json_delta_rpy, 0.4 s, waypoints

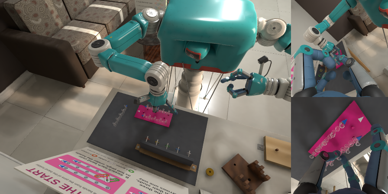R 454 -146 39, 0 0 -100, -100 8 0, 2, tips 0 -6 123, 84 0 117, 0 9 123, -84 0 118. L 368 91 181, -10 -98 -16, -99 10 6, 6, tips 0 0 123, 19 0 91, 0 -19 91, -19 0 91. Base. Camera 831 -58 649, -56 -21 -80, -27 96 -6

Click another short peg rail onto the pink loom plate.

{"right": {"position": {"x": 0.3, "y": 0.0, "z": -7.5}, "grip": 0.00, "thumb": {"thumb_x": 0.0, "thumb_y": 4.0, "thumb_z": -2.2}, "index": {"index_x": 0.1, "index_y": 0.0, "index_z": -0.1}, "middle": {"middle_x": 0.0, "middle_y": -5.8, "middle_z": -2.9}, "ring": {"ring_x": 0.1, "ring_y": 0.0, "ring_z": 0.1}}, "left": {"position": {"x": 0.1, "y": 0.0, "z": -0.1}, "grip": 0.05, "thumb": {"thumb_x": 0.0, "thumb_y": 0.2, "thumb_z": 0.1}, "index": {"index_x": 0.1, "index_y": 0.0, "index_z": -0.1}, "middle": {"middle_x": 0.0, "middle_y": -0.1, "middle_z": -0.1}, "ring": {"ring_x": -0.1, "ring_y": 0.0, "ring_z": -0.1}}, "base": {"forward": 0.1, "left": 0.0, "turn_left": 0.0}}
